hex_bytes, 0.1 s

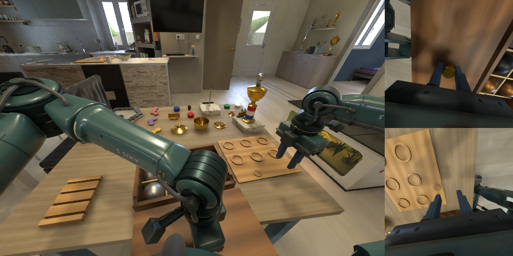R 308 335 298, 0 100 -1, 23 -1 -97, 38. L 16 372 112, 0 100 -1, -24 1 97, 29. Base. Camera 487, 0 57 82, 100 0 0

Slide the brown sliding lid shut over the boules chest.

800800800800800800A8A816847805800800800D6C800800800
